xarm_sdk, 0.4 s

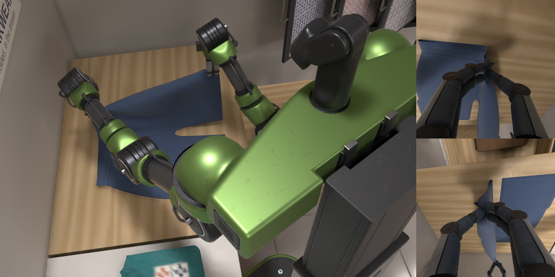R 619 -167 443, 6 -4 -100, -86 50 -7, 0, tips 0 -10 146, 12 5 146, -12 8 146. L 821 207 333, 6 -3 -100, 86 -50 7, 0, tips 0 9 145, 12 -7 147, -12 -8 147. Base. Camera -260 453 1453, 51 -34 -79, -60 -79 -5
right.set_servo_cartesian([618.8, -166.9, 443.0, -175.8, 0.0, -120.2])
right.set_gripper_position(0)
right.move_thumb(0.0, -9.5, 145.6)
right.move_index(11.5, 5.3, 146.3)
right.move_middle(-11.5, 8.1, 146.4)
left.set_servo_cartesian([821.0, 206.9, 333.1, 175.9, -0.1, 60.0])
left.set_gripper_position(0)
left.move_thumb(0.0, 8.8, 145.2)
left.move_index(11.5, -7.4, 146.7)
left.move_middle(-11.5, -8.2, 146.6)
base.move(0.0, 0.0, 0.0)

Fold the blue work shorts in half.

right.set_servo_cartesian([553.5, -129.3, 428.0, -169.1, -0.4, -120.2])
right.move_thumb(0.0, 15.7, 130.2)
right.move_index(11.5, -14.6, 136.0)
right.move_middle(-11.5, -11.5, 136.8)
left.set_servo_cartesian([781.6, 228.7, 323.7, 169.2, -0.2, 59.7])
left.move_thumb(0.0, -16.5, 130.6)
left.move_index(11.5, 12.8, 136.7)
left.move_middle(-11.5, 12.2, 137.0)
base.move(-0.2, 0.1, 0.0)
